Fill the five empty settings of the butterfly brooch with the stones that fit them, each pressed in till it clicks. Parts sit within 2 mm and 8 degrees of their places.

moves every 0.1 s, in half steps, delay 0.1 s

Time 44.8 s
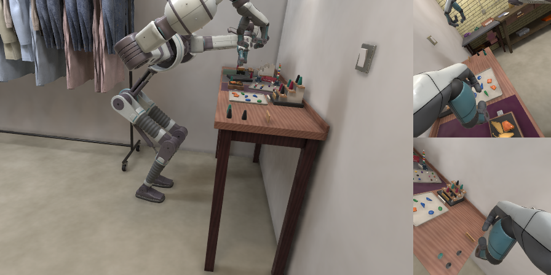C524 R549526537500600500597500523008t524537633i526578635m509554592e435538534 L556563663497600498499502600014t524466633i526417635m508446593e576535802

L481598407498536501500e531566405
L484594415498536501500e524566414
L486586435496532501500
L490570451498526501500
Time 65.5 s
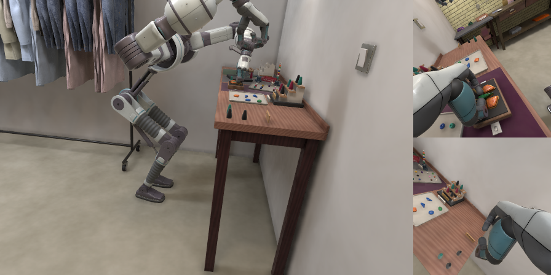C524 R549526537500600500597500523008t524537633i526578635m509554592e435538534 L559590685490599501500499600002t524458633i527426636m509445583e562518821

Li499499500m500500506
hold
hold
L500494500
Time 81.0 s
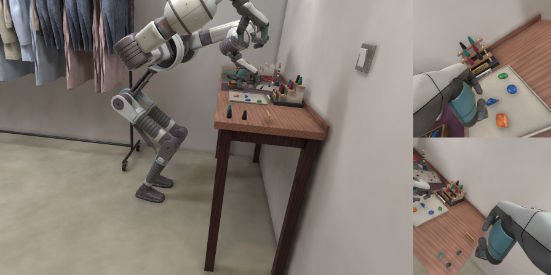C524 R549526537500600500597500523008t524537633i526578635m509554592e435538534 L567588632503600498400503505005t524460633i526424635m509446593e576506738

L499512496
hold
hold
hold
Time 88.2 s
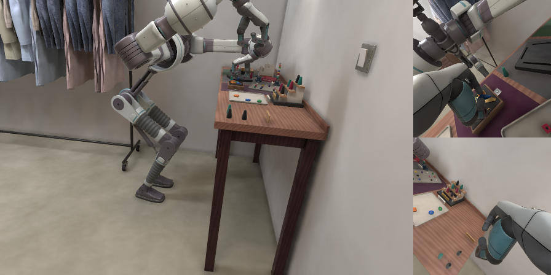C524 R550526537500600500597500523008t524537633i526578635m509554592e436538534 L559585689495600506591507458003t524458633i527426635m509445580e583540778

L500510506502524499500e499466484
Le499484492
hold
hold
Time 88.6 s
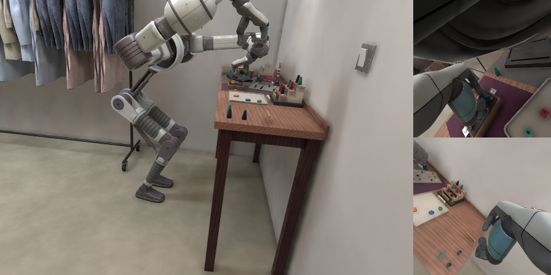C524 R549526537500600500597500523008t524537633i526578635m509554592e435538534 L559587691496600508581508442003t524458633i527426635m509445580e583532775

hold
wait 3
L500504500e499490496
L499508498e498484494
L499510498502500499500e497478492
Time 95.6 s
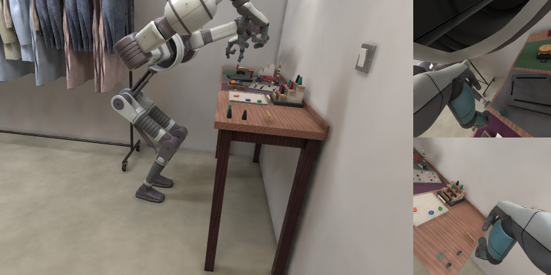C524 R549526537500600500597500523008t524537633i526578635m509554592e435538534 L551557717495599508578509438042t522485649i521399650m509445593e569507801

done
